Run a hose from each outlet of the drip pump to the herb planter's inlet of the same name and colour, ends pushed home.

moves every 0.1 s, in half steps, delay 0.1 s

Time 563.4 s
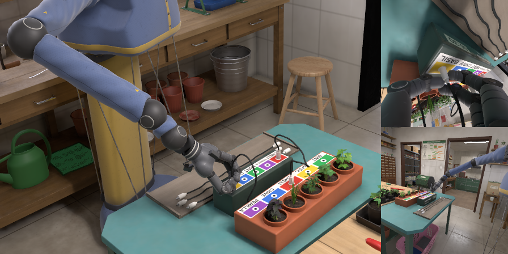C529 R516753611568573511522465591000t500488657i515516661m485499656e370633641

R499498504t500497500i500502500m500503500
Rt500496499i500503499m500504500
Rt500490502i500508499m500517503
Rt500489502i500507499m500517503
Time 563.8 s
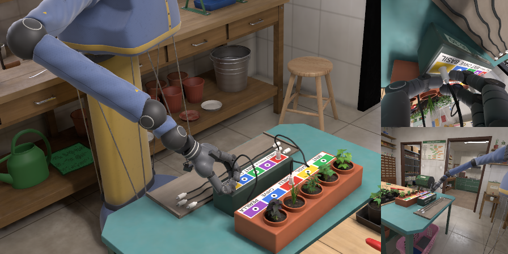C529 R516753611568572511522465591004t500484657i515519660m485502656e369633641

Rt500495502i500503500m500515504
Ri500498500m500508502
hold
Rt500499500i500499500m500504501
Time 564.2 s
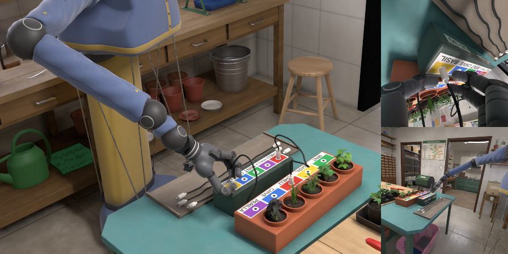C529 R516753612568572511522465591021t500477659i515522660m485519660e369633641

R499496503
R494492502i500501500
R478484499
R463476496t500497500i500503500m500503500
R447462489
